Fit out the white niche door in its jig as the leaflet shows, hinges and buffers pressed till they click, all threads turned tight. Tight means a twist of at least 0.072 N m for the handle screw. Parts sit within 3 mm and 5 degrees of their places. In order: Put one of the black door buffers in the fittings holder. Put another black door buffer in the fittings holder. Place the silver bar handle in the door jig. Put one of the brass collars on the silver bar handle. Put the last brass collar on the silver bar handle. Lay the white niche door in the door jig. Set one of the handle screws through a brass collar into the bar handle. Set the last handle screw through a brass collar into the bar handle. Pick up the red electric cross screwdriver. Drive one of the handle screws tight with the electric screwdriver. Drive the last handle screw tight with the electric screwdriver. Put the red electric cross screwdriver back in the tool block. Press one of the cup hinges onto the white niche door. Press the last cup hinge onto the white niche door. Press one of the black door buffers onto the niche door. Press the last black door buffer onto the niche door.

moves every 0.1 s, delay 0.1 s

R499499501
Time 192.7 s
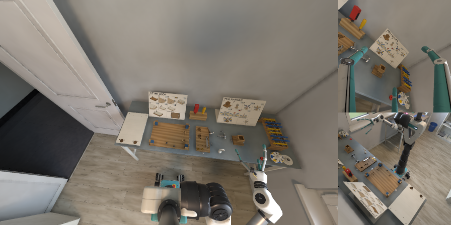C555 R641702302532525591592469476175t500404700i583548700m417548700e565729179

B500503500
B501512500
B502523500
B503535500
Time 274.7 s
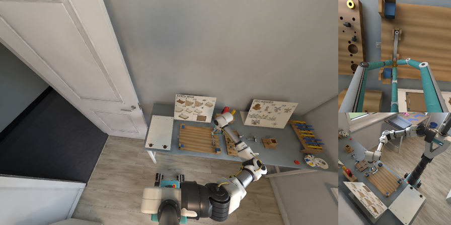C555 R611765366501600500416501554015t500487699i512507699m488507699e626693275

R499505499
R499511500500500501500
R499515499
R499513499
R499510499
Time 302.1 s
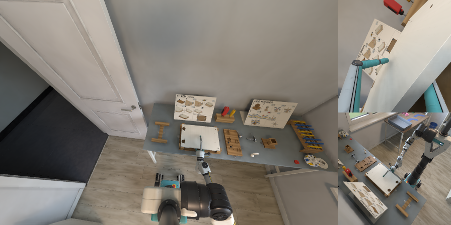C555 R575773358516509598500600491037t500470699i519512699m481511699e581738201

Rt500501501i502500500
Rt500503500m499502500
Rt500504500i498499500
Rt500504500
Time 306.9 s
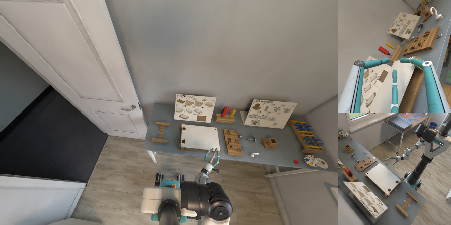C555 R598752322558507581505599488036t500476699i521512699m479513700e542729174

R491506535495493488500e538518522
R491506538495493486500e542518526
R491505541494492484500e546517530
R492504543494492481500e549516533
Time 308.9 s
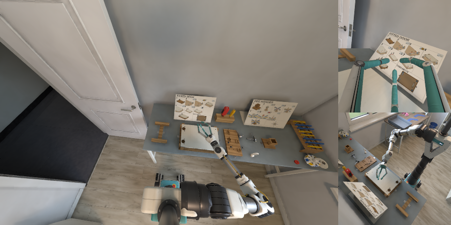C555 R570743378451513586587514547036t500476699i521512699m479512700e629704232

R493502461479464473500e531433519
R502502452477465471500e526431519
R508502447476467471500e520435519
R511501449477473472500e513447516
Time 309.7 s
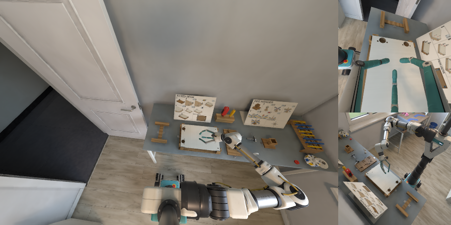C555 R572749348441576529551506586036t500476699i521512699m479512700e640671242

R509498488493497482500e501493506
R512497491494498482500e501493506
R514495493496500482500e500493507
R517493495497501482500e501491504
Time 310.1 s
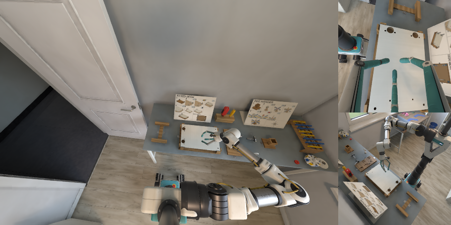C555 R577750344458588521549502587036t500476699i521512699m479512700e641668245

R518491496498502483500e500492505
R519489497499503483500e501491502
R519488499500504484500e500492504
R519487500500505484500e501493502
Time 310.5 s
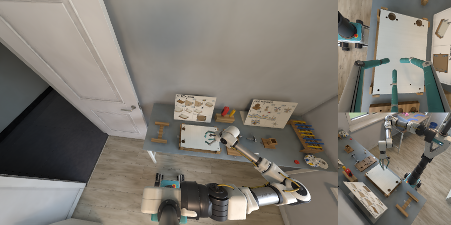C555 R585747343476595521551494586036t500476699i521512699m479512700e641666246

R519486500501505485500e500493503
R518485501502505486500e501493500
R517484501503505487500e501493498
R516483501503506488500e501494499
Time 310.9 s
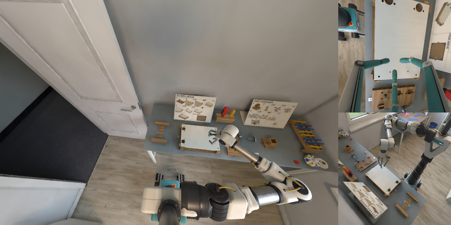C555 R593743344493597523555484582036t500476699i521512699m479512700e641664247

R515484501503506489500e500495500
R513484502503505490500e501495499
R512486501503504491500e500496499
R510486501503504492500e501496498
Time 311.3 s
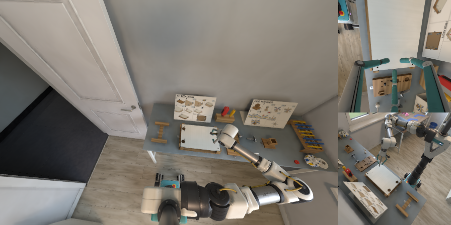C555 R599738345506596527557475578036t500476699i521512699m479512700e641663247

R508488500503504493500e501496497
R507489500503504494500
R505491500502503496500
R504492500502502497500
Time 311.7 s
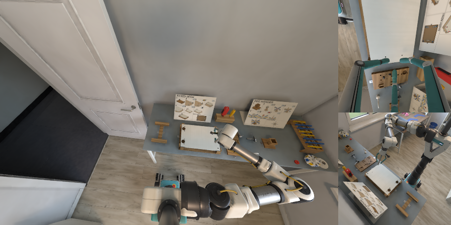C555 R602735346514595529558468575036t500476699i521512699m479512700e641662247

R502494500501501498500
hold
hold
hold
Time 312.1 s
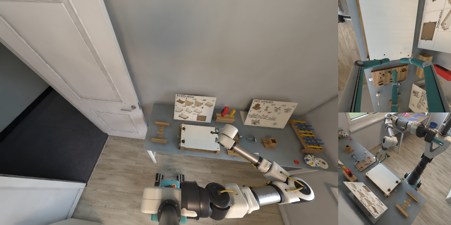C555 R603733346516594530559467574036t500476699i521512699m479512700e641662247

hold
hold
R499498498
R499498497
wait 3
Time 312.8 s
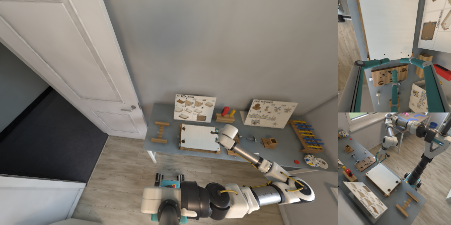C555 R604733345516594530558467574036t500476699i521512699m479512700e641662247

hold
B501498500
B501490500
B500480500
B500469500
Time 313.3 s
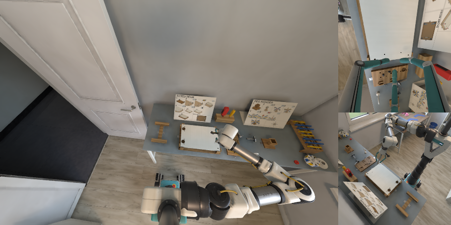C555 R605733345516594530558466574036t500476699i521512699m479512700e643662247

B501460500
B501453500
B501448500
B501444500
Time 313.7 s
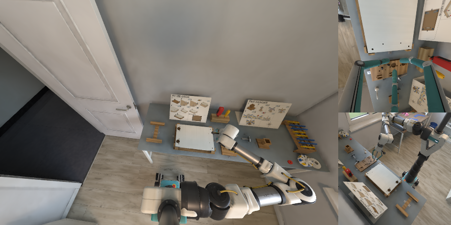C555 R607733345516594530558466574036t500476699i521512699m479512700e645661246

B501441501
B501441501
B501442500
B501446500
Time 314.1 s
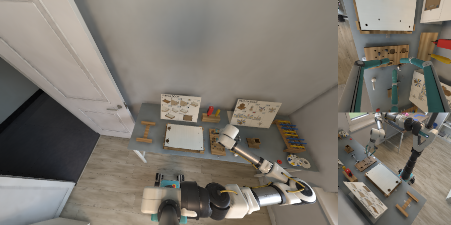C555 R605733345516594530559467574036t500476699i521512699m479512700e645661246

B501450500
B500456500
B500464500
B500473500
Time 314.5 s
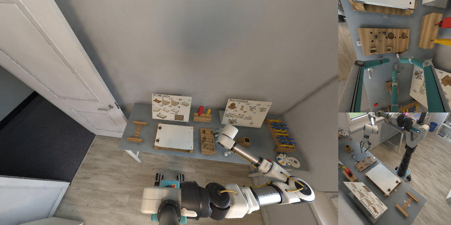C555 R602733345516594530559467574036t500476699i521512699m479512700e641662247

B501482500
hold
hold
hold
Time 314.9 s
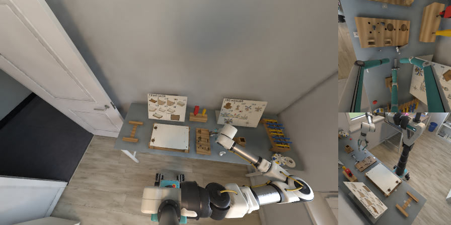C555 R600733345516594530559467574036t500476699i521512699m479512700e637662248

hold
hold
hold
hold
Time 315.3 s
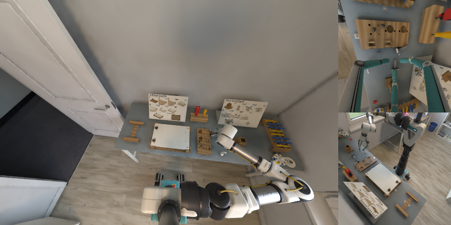C555 R603733345516594530558466574036t500476699i521512699m479512700e642662247

hold
hold
hold
hold
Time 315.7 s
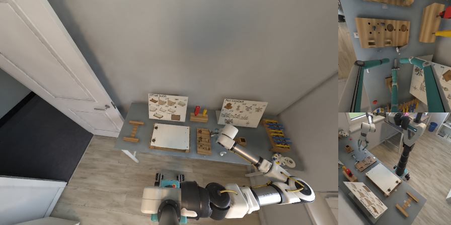C555 R604733345516594530559467574036t500476699i521512699m479512700e641662247

R500506498498500501500t500505500i496498500m504497500
R502515497496501502500t500510500i491495500m509495500
R505531495492501505500t500505499i493496499m508496498
R507544494488501507500t500520493i475486490m525486489
R509556492485502508500t500502500i498499500m502499500
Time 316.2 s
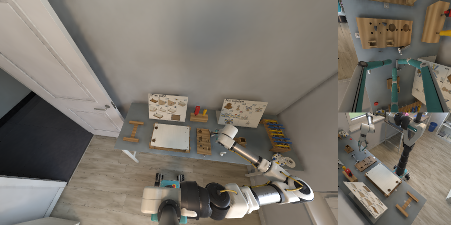C555 R605740344513596524560473575017t500484699i513507698m488507698e641663248

R510563492483502509500t500508498i490494497m510494497
R509560492484502509500t500512496i483491493m517491494
R507552493487501507500t500496502i506504503m494504503
R504538495492501505500
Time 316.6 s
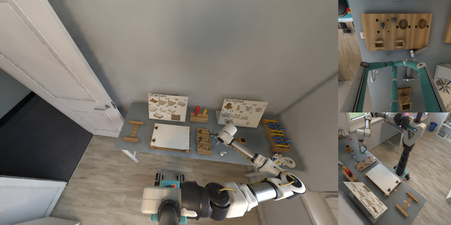C555 R607760341503600505563494577000t500493696i505502696m496502696e639669254

R502526496i507505503
R500513498
Rm499500500
hold
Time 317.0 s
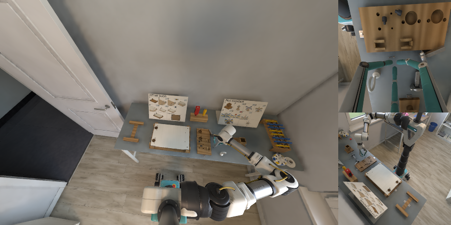C555 R608769339500600500564500577014t500487699i512507700m489507699e639672256

hold
R499499499
hold
hold
R500499498
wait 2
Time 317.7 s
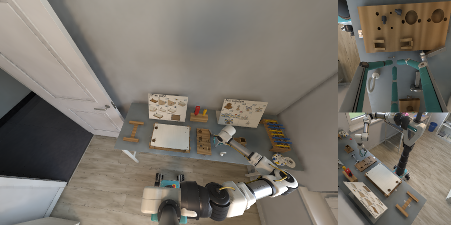C555 R609770339500600500564500577014t500487699i512507700m488507699e639671256

hold
hold
R496506500499501500500
R494514500
R492523500499502500500
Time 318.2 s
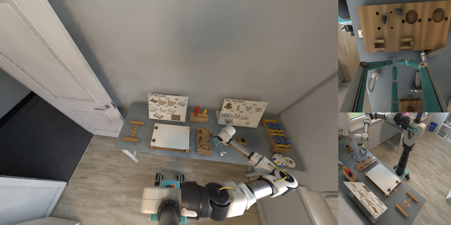C555 R608772339500600500565500576014t500487699i512507700m488507699e638673257

R492527500
R494523500
R496517500
R498508500
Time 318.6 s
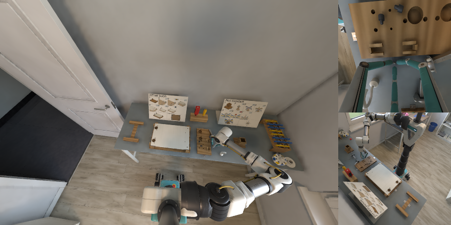C555 R606780340500600499566501576014t500487699i512507700m488507699e637676259

hold
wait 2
Ri499499500m501500500
Rt500502499i496498499m503498499
hold
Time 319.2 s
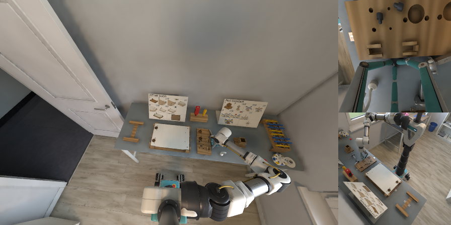C555 R606781340500600499566501575013t500487699i511507699m489507699e637677259

Rt500502500i497498499m503498499
Rt500501500
Rt500502501i501500501m500500501
Rt500501500i498499500m502499500
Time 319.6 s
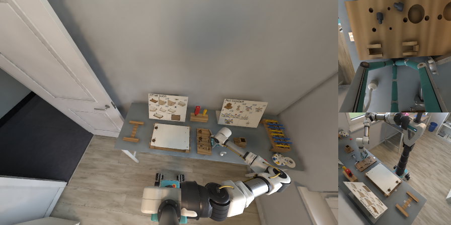C555 R606781340500600499566501576007t500489699i508505699m492505698e637677259

hold
Rt500502499i496498499m503498499
hold
R502499499
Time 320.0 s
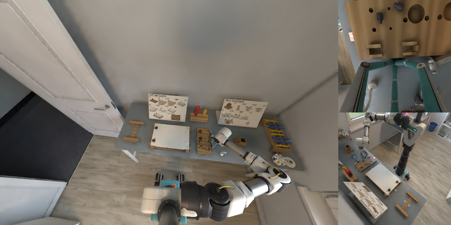C555 R606781340500600499566501576004t500490699i506504699m493504699e637677259

R507499498i499499500
R512499497
R515499497
R516499497
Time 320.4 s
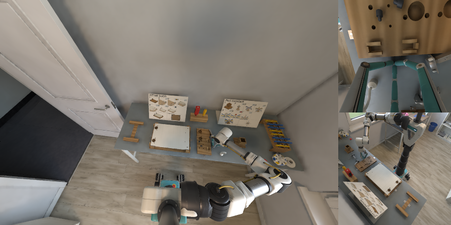C555 R609781339500600499566501576004t500490699i506504699m493504699e638676258

R515499497
R511498498
R506498498
Rt500501500m501499500
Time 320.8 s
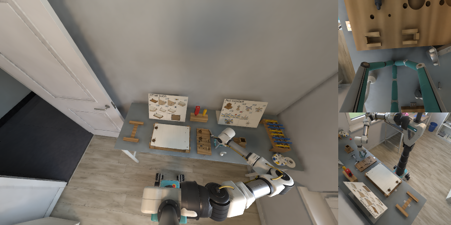C555 R614781339500600499566501576004t500490699i506504699m493504699e638675257

R500499499t500499500i501500500m501500500
Rm499501500
Rt500498500i502501500m498501500
Rt500498500i502502500m497501500
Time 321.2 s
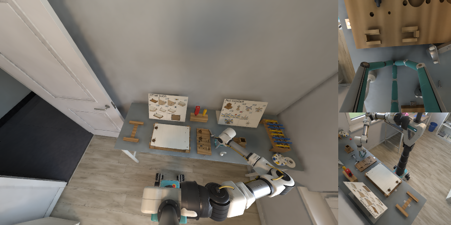C555 R614781339500600499566501576006t500489699i507504699m492505699e638675256

Ri503502500
Ri504502500m498501500
hold
R499496499m499501500
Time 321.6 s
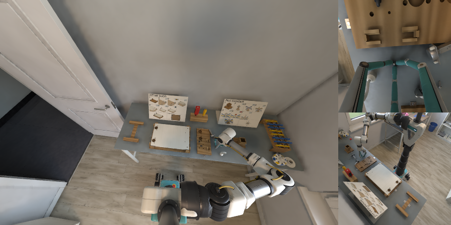C555 R614781339500600499566501576012t500487699i511506699m489506699e638675256

R499493499
R499486499t500499500e502491498
R499479499m499500500
R500474499t500493500i505503500m494503500
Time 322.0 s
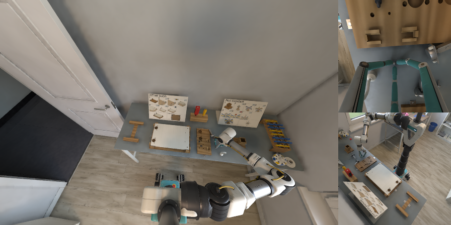C555 R614779339500600499566501576014t500486699i512507699m489507699e638673256

R502471498t500492500i507504500m493504500
R505474498
R506479498
R505487498
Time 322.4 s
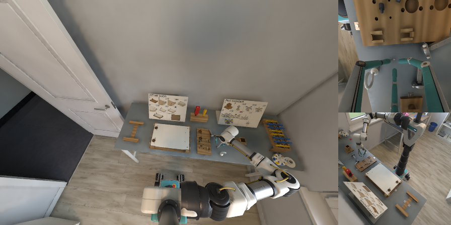C555 R615771338500600500566500575029t500479699i518510699m482510699e639670254

hold
hold
hold
R499498499
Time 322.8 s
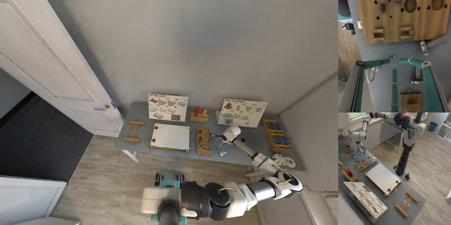C555 R616768338500600499566501576030t500478699i519511699m482511699e639669253

hold
Rt500500501m499500501
Rt500489503i509506503m490506503
Rt500465506i530518506m470517506
Rt500446503i550529503m450529503
Rt500446498i551529497m449530497
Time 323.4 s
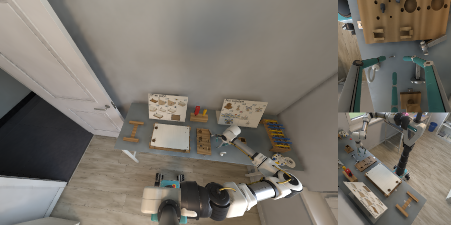C555 R616768338500600499566501576103t500441705i550529706m450529706e639669253

Rt500462494i534519494m466519494
Rt500482496
Rm496502498
hold
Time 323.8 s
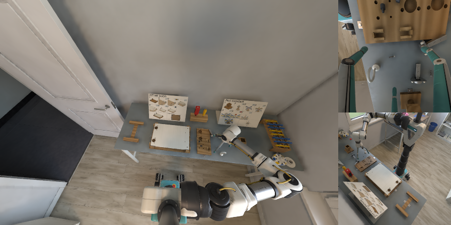C555 R616768338500600499566501576175t500404700i583548700m417548700e639669253

R499499499500501500500t500503500i498499500m502499500
R500502499500503500500t500508500i493496500m507496500
R500505499500506499500t500511500i490494500m510495500
R501508498500509499500t500511500i490495500m509495500
R501510498500511500500t500511500i491495500m509495500
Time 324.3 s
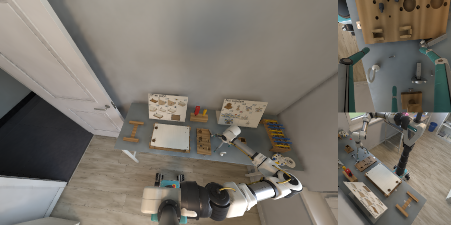C555 R617769338500600499569500573158t500414700i574542700m426543700e639669254

R501511498500512500500t500511500i491495500m509495500
R501512499501512500500t500511500i491495500m509495500
R501512498501512500500t500511500i491495500m509495500
R501513498500512500500t500511500i491494500m509495500
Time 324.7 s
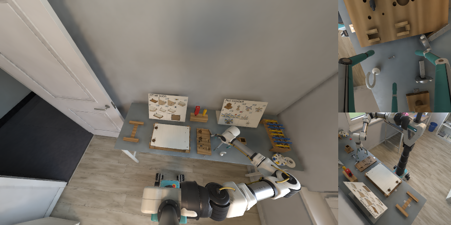C555 R617773338500600499578500563131t500429700i562536700m437536700e639671254

R501511498500509500500t500510500i491494500m509495500
R500510499t500511500i490494500m509495500
R499508499t500511500i490495500m510494500
R499507499500501500500t500511500i490495500m510494500
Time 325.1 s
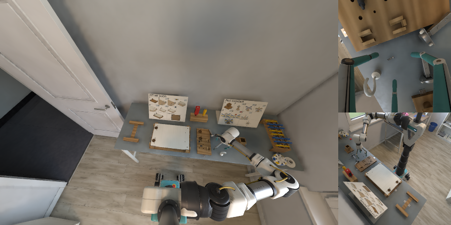C555 R618777338500600499584501555102t500444700i550529700m449530700e639672254

R499505499t500511500i490494500m510494500
Rt500512491i490494495m510494497
Rt500512480i490494485m510494487
Rt500512470i490494474m510494477
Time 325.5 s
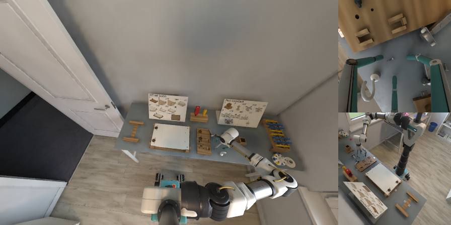C555 R618779338500600499584501554070t500460694i536521696m463521698e639673255

R499498499t500511478i490495474m510494473
Rt500511489i491495484m509495482
Rt500510498i492495494m509495492
Ri492495499m507496498
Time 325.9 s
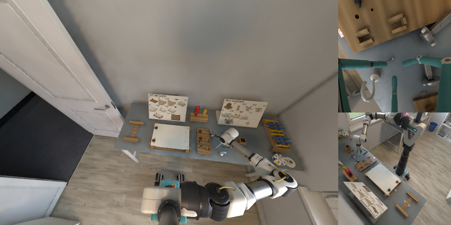C555 R618779338500600499584501554038t500476668i522513668m477513669e639673255

R499498499t500505500i496497500m505497499
Rt500504500i496498500m505497500
Rt500502499i498499499m502499499
Rt500502499i497499499m502499499
